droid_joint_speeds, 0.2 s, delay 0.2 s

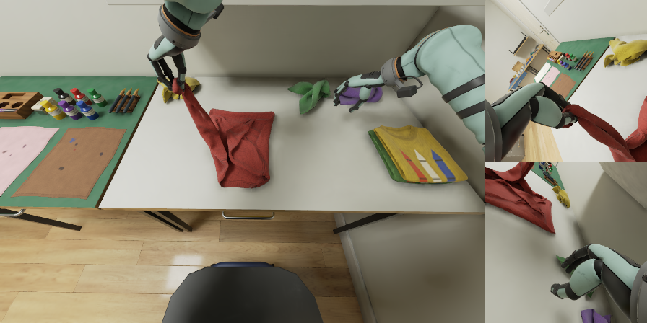R joints 67 68 -30 80 117 -86 0, 635 -316 892, 0 0 -100, 69 72 0, 33, tips 13 16 104, 17 62 106, 3 62 105. L joints 148 41 -125 85 151 -114 171, 570 152 998, -1 -1 -100, -17 -99 1, 0, tips 13 -32 105, 19 -44 106, 3 -37 105. Torso joints 133. Base. Head 0 41. Camera 220 -1 1223, 53 0 -85, 0 -100 0

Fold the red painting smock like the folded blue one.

[0.00, 0.00, 0.00, 0.00, 0.00, 0.00, 0.00, 0.59, 0.000, 0.000, 0.000, 0.000, 0.000, 0.000, 0.000, 0.000, 0.000, -0.15, 0.22, -0.02, 0.08, -0.30, 0.14, -0.16, 1.00, 0.000, 0.000, 0.000, 0.000, 0.000, 0.000, 0.000, 0.000, 0.000, 0.000, 0.000, 0.000, 0.00, 0.00, 0.00]
